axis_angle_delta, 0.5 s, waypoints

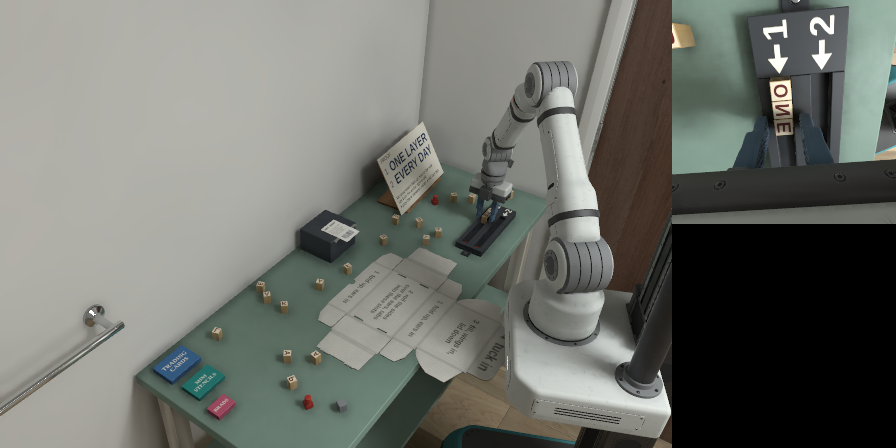R 215 -505 36, 0 1 -100, -91 42 1, 31. Base. Camera 365 1089 1123, 15 -79 -59, -98 -19 1

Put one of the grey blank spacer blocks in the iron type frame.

position: 0.0 0.0 4.9; rotation: -0.92 0.35 0.20 0.1
base: 0.0 0.0 0.0
